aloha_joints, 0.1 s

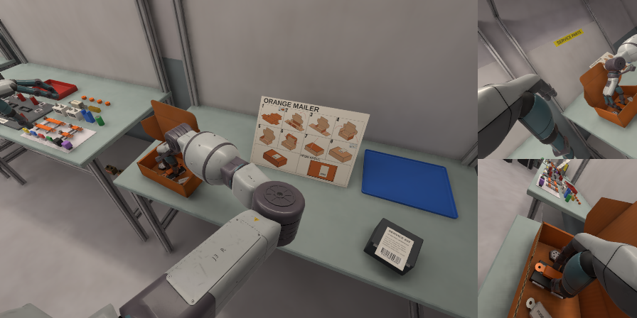R joints 106 24 -89 92 76 -49 2, 737 138 38, 0 0 -100, 40 92 0, 23, tips 21 36 153, 30 79 155, 7 80 154. L joints 98 108 -67 116 141 -28 -48, 593 511 341, 47 -27 -84, -73 42 -54, 119, tips 21 14 152, 30 -129 154, 5 -130 154. Torso joints 408. Base. Camera 221 -422 772, 64 30 -71, 39 -92 -3
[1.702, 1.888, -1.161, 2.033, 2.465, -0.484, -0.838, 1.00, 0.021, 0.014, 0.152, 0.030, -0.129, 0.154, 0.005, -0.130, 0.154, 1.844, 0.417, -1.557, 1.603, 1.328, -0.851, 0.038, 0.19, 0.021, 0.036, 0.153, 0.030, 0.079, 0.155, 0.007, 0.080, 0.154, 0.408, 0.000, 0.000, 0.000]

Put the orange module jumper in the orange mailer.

[1.579, 1.821, -1.032, 2.080, 2.257, -0.398, -0.604, 1.00, 0.021, 0.014, 0.152, 0.030, -0.129, 0.154, 0.005, -0.130, 0.154, 1.845, 0.417, -1.555, 1.600, 1.332, -0.851, 0.033, 0.07, 0.022, 0.042, 0.151, 0.030, 0.075, 0.154, 0.007, 0.078, 0.153, 0.407, 0.000, 0.000, 0.000]
